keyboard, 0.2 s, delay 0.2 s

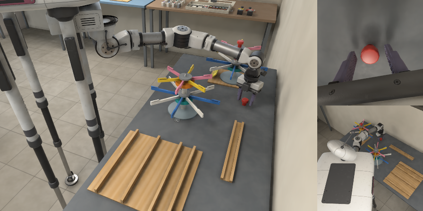R 430 709 960, 0 100 0, 71 0 -71, 56. Base. Camera 1538, 0 61 79, 100 1 0

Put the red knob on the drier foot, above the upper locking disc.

> x40
